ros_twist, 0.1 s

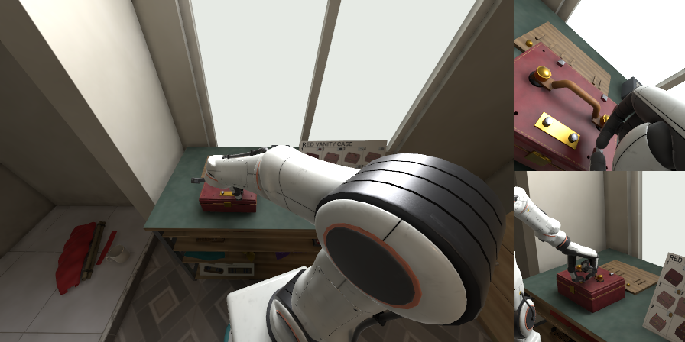R 514 44 122, -5 -15 -99, 90 -43 2, 0, tips 25 51 155, 26 81 157, 9 64 89, -14 60 80, -31 59 73. Base. Camera 21 132 708, 70 -22 -67, -30 -95 0

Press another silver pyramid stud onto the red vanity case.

twist: {linear: {x: 0.002, y: -0.002, z: -0.014}, angular: {x: 0.00, y: 0.00, z: 0.00}}
gripper: {position: 0.000}
thumb: {thumb_x: 0.000, thumb_y: 0.000, thumb_z: 0.000}
index: {index_x: 0.000, index_y: 0.000, index_z: 0.000}
middle: {middle_x: 0.000, middle_y: 0.000, middle_z: 0.000}
ring: {ring_x: 0.000, ring_y: 0.000, ring_z: 0.000}
little: {little_x: 0.000, little_y: 0.000, little_z: 0.000}
cmd_vel: {linear: {x: 0.000, y: 0.000}, angular: {z: 0.00}}
